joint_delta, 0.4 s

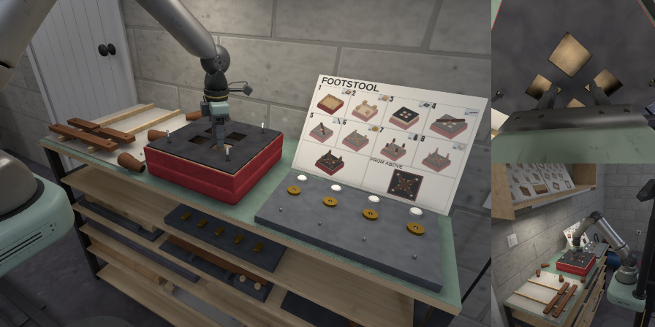R joints 2 38 -24 102 21 44 9, 529 -179 99, 0 0 -100, -71 -70 0, 62. Torso joints 511. Base. Camera -92 -617 457, 76 42 -51, 49 -87 2

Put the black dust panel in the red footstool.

R500499501502501498499512
